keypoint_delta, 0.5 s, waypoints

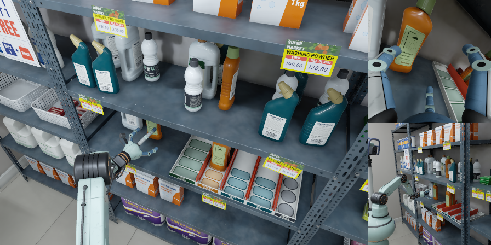R -174 935 886, 59 0 81, 81 1 -59, 136, tips 0 -71 147, 68 40 147, -67 39 147. Base. Camera 1071, 0 69 72, 100 0 0

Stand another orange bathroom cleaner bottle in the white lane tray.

R469502534494499504503502501t500499500i500500500m500500500 B500500500
